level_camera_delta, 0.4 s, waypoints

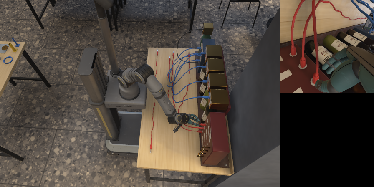R 291 1270 555, 82 48 -30, 9 42 90, 24, tips 13 21 104, 18 58 105, 4 58 105. Base. Camera 1476, -5 85 52, 100 5 0

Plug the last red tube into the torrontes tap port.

R410479475513534544499t500499500i500500500m500500500 B500500500
